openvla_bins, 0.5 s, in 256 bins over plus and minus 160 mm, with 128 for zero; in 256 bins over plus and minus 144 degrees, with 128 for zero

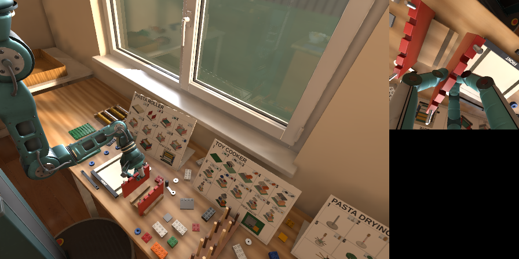R -266 206 942, -9 77 64, -80 -44 41, 5, tips 0 -19 153, 6 3 151, -6 3 149. Base. Camera 918, 10 -76 -64

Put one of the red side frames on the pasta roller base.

93 109 150 127 130 129 14 128 128 128 129 128 129 128 128 128 128 128 128
